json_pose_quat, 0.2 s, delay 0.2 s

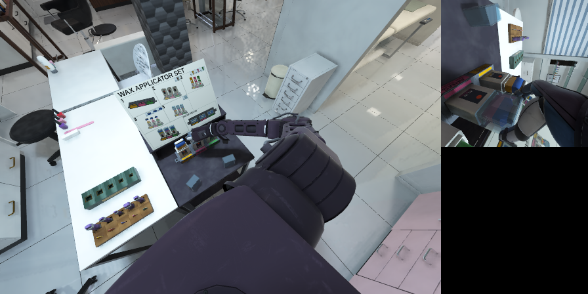R 490 -246 158, 75 -12 -65, 16 99 -1, 59, tips 10 4 105, 20 76 107, 4 75 104, -8 36 47, -18 35 43. Base. Head -44 61. Camera 98 -49 782, 35 -34 -87, -69 -72 0
{"arm": {"position": [0.490, -0.246, 0.158], "rotation": [0.417, 0.070, 0.906, -0.036], "gripper": 0.059, "thumb": [0.010, 0.004, 0.105], "index": [0.020, 0.076, 0.107], "middle": [0.004, 0.075, 0.104], "ring": [-0.008, 0.036, 0.047], "little": [-0.018, 0.035, 0.043]}, "base": [0.000, 0.000, 0.000], "head": [-0.766, 1.064]}

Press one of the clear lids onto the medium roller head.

{"arm": {"position": [0.490, -0.247, 0.165], "rotation": [0.416, 0.070, 0.906, -0.037], "gripper": 0.068, "thumb": [0.010, -0.001, 0.105], "index": [0.020, 0.081, 0.107], "middle": [0.004, 0.079, 0.105]}}
